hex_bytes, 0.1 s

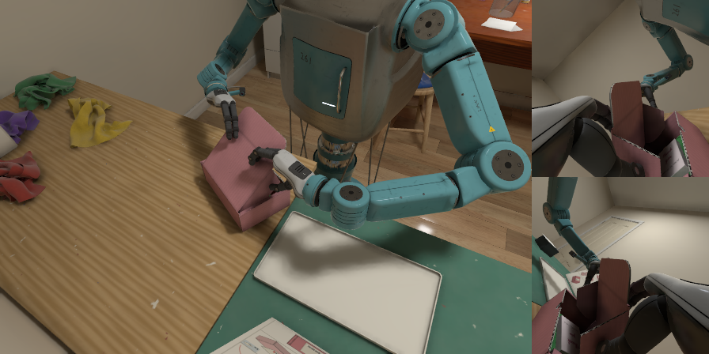R -125 528 616, 11 67 -74, 27 -73 -62, 61, tips 17 9 124, 21 85 125, 4 84 125. L -36 527 477, -63 67 40, 46 73 -51, 60, tips 16 -10 124, 21 -85 126, 4 -84 125. Base. Camera 664, -5 75 66, 100 6 0

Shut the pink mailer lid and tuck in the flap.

8047F880080C7F87ED62A8008008008008008008008008008028098017FA7F5812615800800800800800800800800800800800800
